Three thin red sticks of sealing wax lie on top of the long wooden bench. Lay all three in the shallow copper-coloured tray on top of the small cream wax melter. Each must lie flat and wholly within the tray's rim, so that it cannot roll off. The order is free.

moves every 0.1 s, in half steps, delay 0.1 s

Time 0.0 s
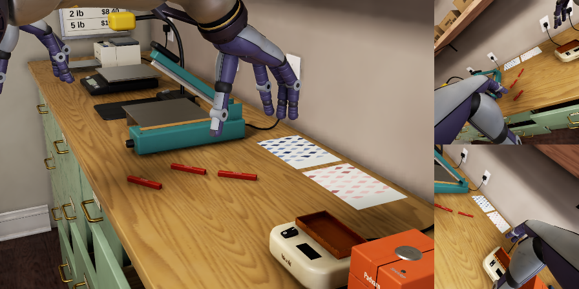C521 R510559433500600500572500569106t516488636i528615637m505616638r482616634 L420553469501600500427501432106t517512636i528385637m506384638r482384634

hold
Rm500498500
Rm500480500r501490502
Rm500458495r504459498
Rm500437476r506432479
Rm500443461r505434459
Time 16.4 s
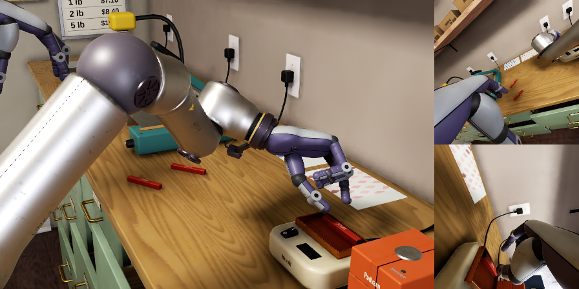C521 R545598448541574446589479539009t516529637i524573638m506536599r489530588 L420553469501600500427501432106t517512636i528385637m505384638r482384634

R453494588517482509500
R447494585516482510500
R446496583516482510500
R444496580515482509500
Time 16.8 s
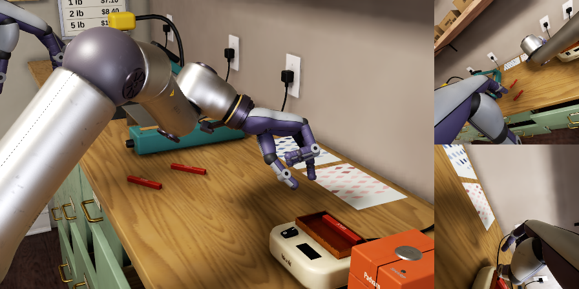C521 R532597470542583464584480550009t516529637i524573638m505536599r489530588 L420554469501600500427501432106t517512636i528385637m505384638r482384634

R441498580513482510500
R438500577514482512500
R438500577514482512500
R436500574513484510500
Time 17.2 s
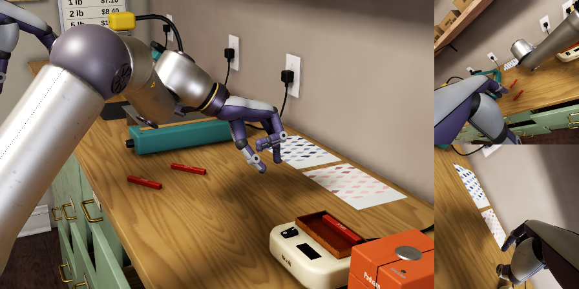C521 R520597485539589476579481558009t516529637i524573638m505536599r489530588 L420554469501600500427501432106t517512636i528385637m505384638r482384634

R432502575511484511500
R431504570513482513500
R429506569513482513500
R429508569513482513500
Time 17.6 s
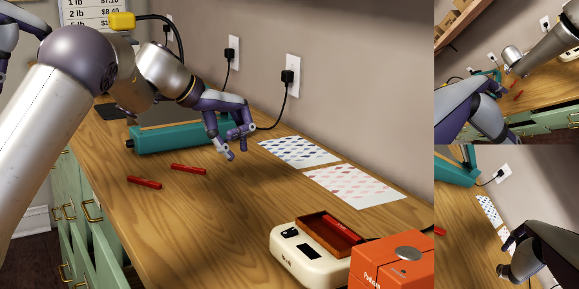C521 R504598502533594489573482566009t516529637i524573638m505536599r489530588 L420553469501600500427501432106t517512636i528385637m505384638r482384634

R429512569512484516500
R434520562512484516500
R443526557510486515500
R461534541506490513500
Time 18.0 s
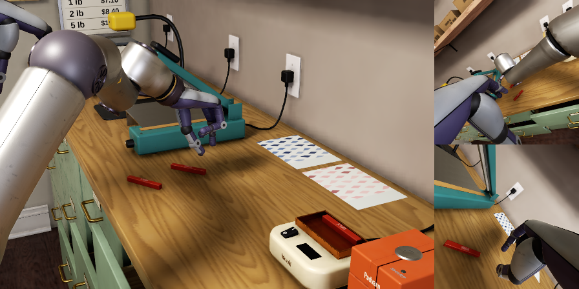C521 R490602516523597500567484572009t516529637i524573638m505536599r489530588 L420553469501600500427501432106t517512636i528385637m506384638r482384634

R475538527503494510500
R490530513
R497520505500498503500
R500510500498500501500
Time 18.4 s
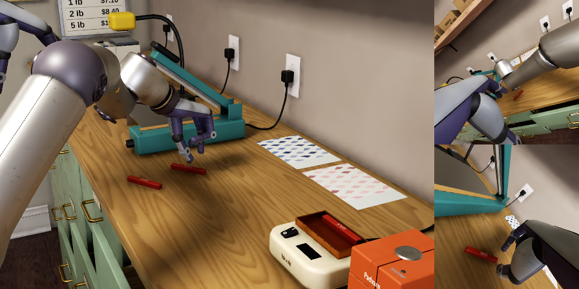C521 R486609520518598501566487574009t516529637i524573638m506536599r489530588 L420554469501600500427501432106t517512636i528385637m505384638r482384634

hold
hold
hold
R503512508497500500500t500501500
R507526515494498502500t501506499i500496499m500500499r500500499
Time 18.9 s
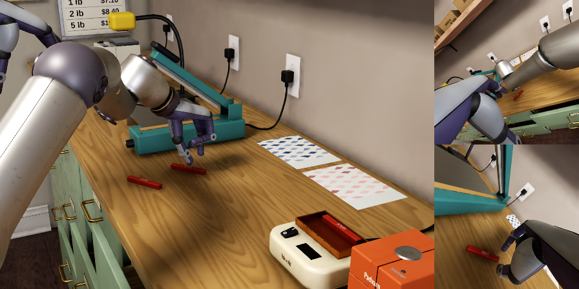C521 R486609520518598501566487574009t516529637i524573638m506536599r489530588 L420553469501600500427501432106t517512636i528385637m505384638r482384634

R508534517492500503500t500502500i500499500m500501500r500501500
R507532512493500501500t500503500i500498500m500500499
R503526508t500509498i499492498m500498496r500499497
R502518503t500501500i500501500m500499500r500499500
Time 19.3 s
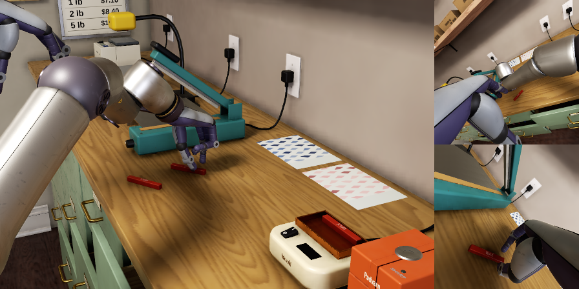C521 R488617523517598495565492575000t517535636i524568637m506536597r489531587 L420554469501600500427501432106t517512636i528385637m506384638r482384634

Rt500506499i499495499m500499499r500499498
R498504501t499495501i500504502m500501502r500501502
Rm500501502
hold
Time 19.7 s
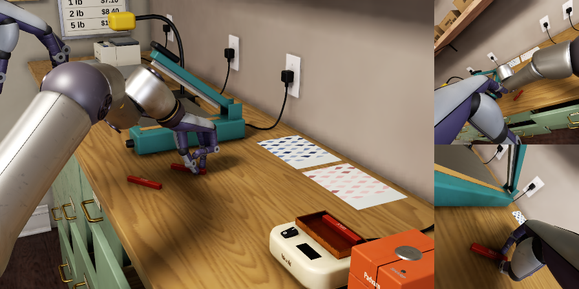C521 R488618523517598496566492575002t516534636i524569638m505536598r489531588 L420554469501600500427501432106t517512636i528385637m506384638r482384634

Rt500502500i500498500
R498502501t500505500i499494500
R498504501500500503500
R498504501t500504500i499494500
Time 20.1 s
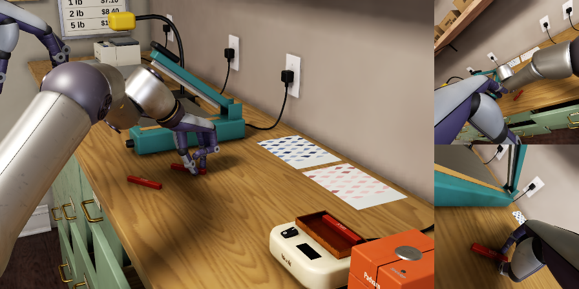C521 R487618523517598496565492575000t516536637i524566638m505537599r489531588 L420554469501600500427501432106t517512636i528385637m506384638r482384634

Rt501504500i500494500
Rt501505500i500494500
Rt501504499i500496498
Rt502512496i499489495m500498496r500499496
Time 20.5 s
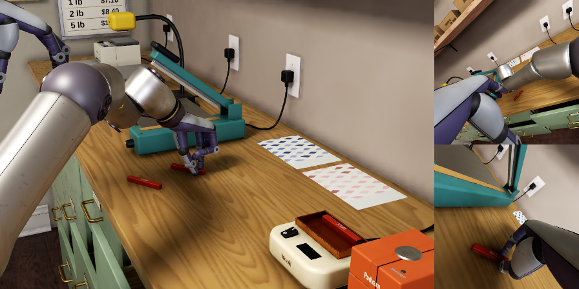C521 R487618523516599496565493575000t516537637i523561639m506537599r489531588 L420554469501600500427501432106t517512636i528385637m505384638r482384634

Rt503520493i499482491m500498495r500498495
Rt503522492i499481491m500498495r500499495
Rt503522492i498481491m500498495r500499495
R501494502502500499500m500498495r500499495
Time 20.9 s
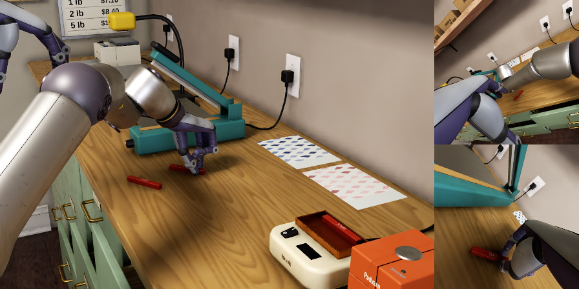C521 R487618523516599495566493575000t515538637i523559637m506537596r489529582 L420554469501600500427501432106t517512636i528385637m505384638r482384634

R501482502503500498500m500498495r500499495
R501468502504500499500m500498495r500499495
R501464502504500499500m500498495r500499495
R502468503504500499500t505521492m500498495r500499495
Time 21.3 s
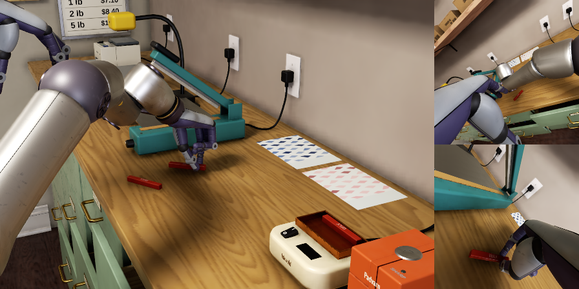C521 R487613524517599498565490575000t514539636i523559637m506537594r489528576 L420554469501600500427501432106t517512636i528385637m506384638r482384634

R501478502504500499500m500498495r500500495
R500490500
Rt506521493m500498495
hold
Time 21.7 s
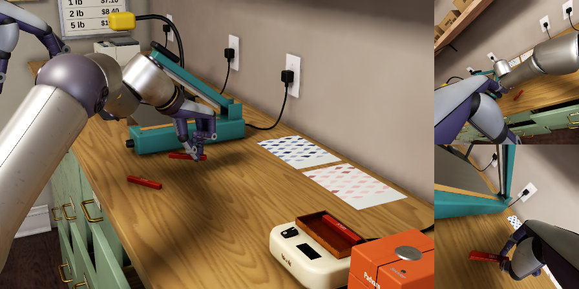C521 R488610524517599500565489575000t514539636i523559637m505536591r489528571 L420554469501600500427501432106t517512636i528385637m505384638r482384634

Rm500499495
R502498499
R503484500503502500500m500499495
R506466498506502498500
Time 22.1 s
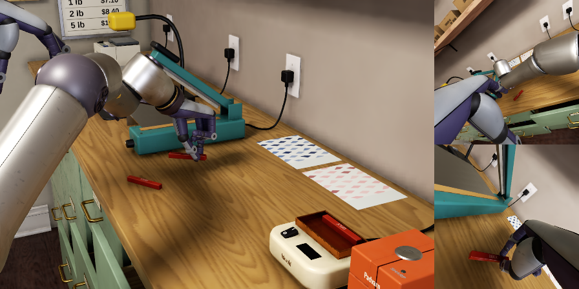C521 R488609524517599501566488574000t514539636i523559637m506535586r489528571 L420554469501600500427501432106t517512636i528385637m505384638r482384634

R516448488508504497500m500499495
R527442473509508498500
R547450453509514498500
R564462436505518496500t507521492m500498497
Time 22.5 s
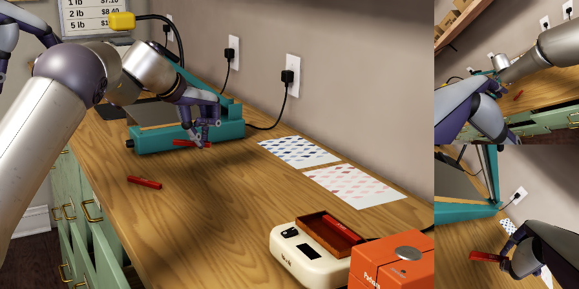C521 R492599520519598505569483571000t514539636i523559637m506535582r489528571 L420554469501600500427501432106t517512636i528385637m505384638r482384634

R574474426503522498500
R573484424503522498500
R572490423502522496500t507520493m500499498
R572492420500522497500
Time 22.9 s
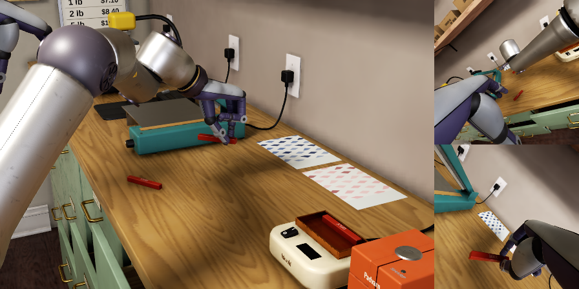C521 R510593502523597505580479556000t514539636i523559638m505533580r489528571 L420554469501600500427501432106t517512636i528385637m505384638r482384634

R571494419500520497500
R567496417500520497500
R564498414500522497500
R562498410500522497500t508521493
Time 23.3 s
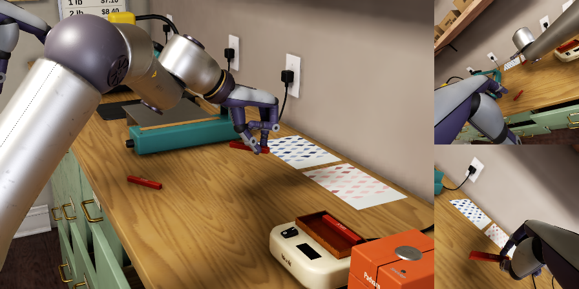C521 R523592486525597502586477545000t514539636i523559638m505533580r489528571 L420554469501600500427501432106t517512636i528385637m505384638r482384634

R559500410499520496500
R553500409499520496500
R549502407500520497500
R547502404499522496500
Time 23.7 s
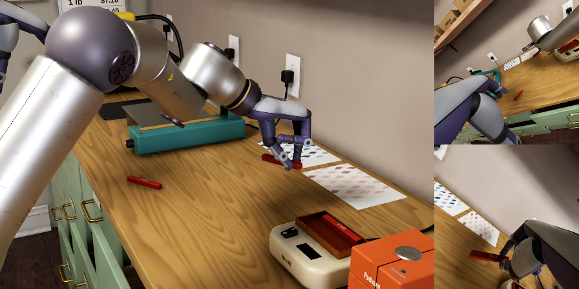C521 R536592466527596498592475531000t514539636i523559638m506533580r489528571 L420554469501600500427501432106t517512636i528385637m505384638r482384634

R543504402499522496500
R536504400501520494500
R527508405499518496500
R520510410499518496500
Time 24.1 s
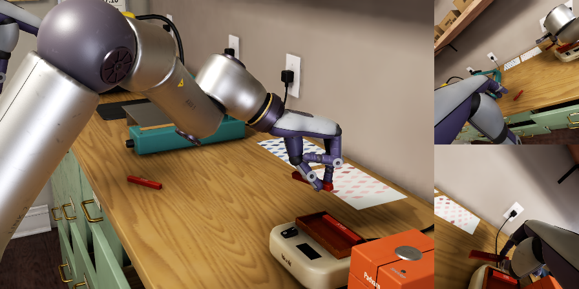C521 R545593442530595494595471515000t514539636i523559638m505533580r489528571 L420554469501600500427501432106t517512636i528385637m506384638r482384634

R511514427498514497500
R504516443499510498500
R500518467498506501500
R500514484497504502500
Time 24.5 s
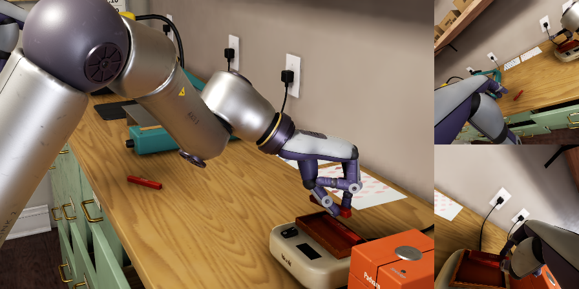C521 R547596429531595491595470507000t514539636i523559638m505533580r489528571 L420554469501600500427501432106t517512636i528385637m505384638r482384634

R502510496
hold
Rt509521492
hold
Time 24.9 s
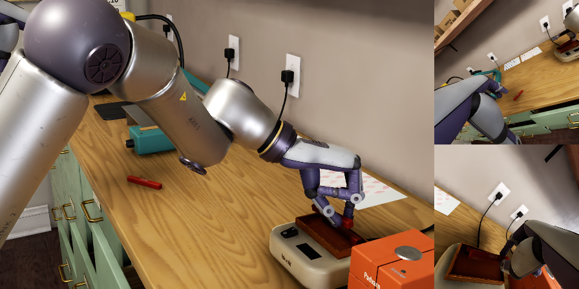C521 R547598428530595489595471507000t515539636i523559638m506533580r489528571 L420554469501600500427501432106t517512636i528385637m505384638r482384634

hold
R501506502498500501500
R501514502497498502500
R501520502497498502500
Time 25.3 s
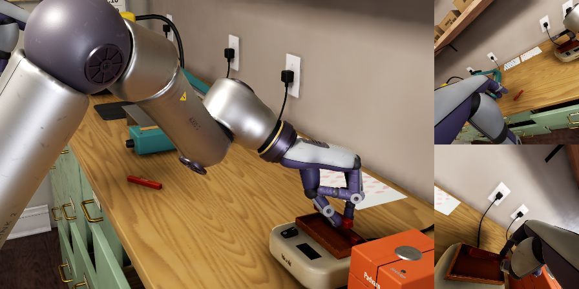C521 R547599429529595488596472508000t516539636i523560638m506533579r489528571 L420554469501600500427501432106t517512636i528385637m505384638r482384634

R501520502497498502500
R502518503497498502500
R504514502
R504510502498500501500
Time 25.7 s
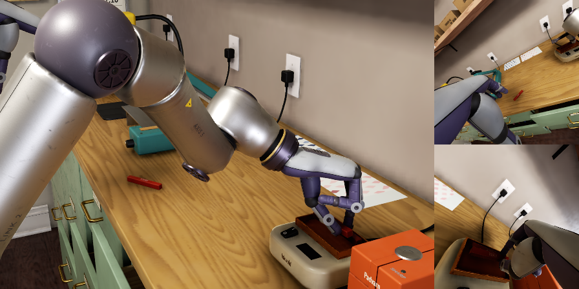C521 R547603429528595487596473509000t516539636i523560638m506533579r489528571 L420554469501600500427501432106t517512636i528385637m506384638r482384634

R503506500
hold
hold
hold
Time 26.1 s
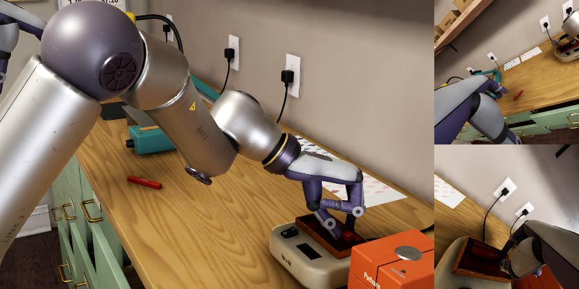C521 R548604429527595486596474509000t516539636i523560638m505533579r489528571 L420554469501600500427501432106t517512636i528385637m506384638r482384634

Rt504511497i499490496 L489500506500498500500
Rt499500500i500501500m500500501 L476500514499496498500
Rt500499500m500500501 L460500524497492500500
R500498500t500498500i500501500m500500499 L451500528497490500500
Rt501498500i500501500m500500499 L454500526497492500500
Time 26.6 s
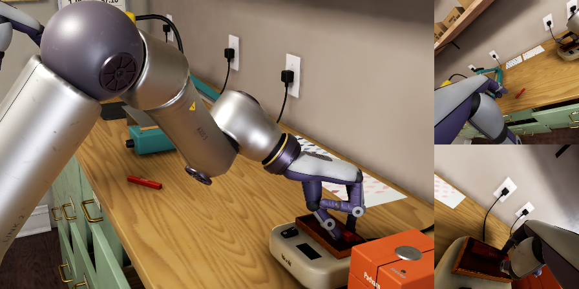C521 R548604429527595486596474509000t515537637i523562638m506533580r489528571 L412554474502600499431500428106t517512636i528385637m505384638r482384634

R500494503t501498500i500502500 L468498518500494500500
R498488507502498499500t501492500i501509500m500501507r500500507 L485500510
R493482511505496496500i501509500m500502513r500501510
R484480528507494499500t501495500i501507500m500502513r500501512
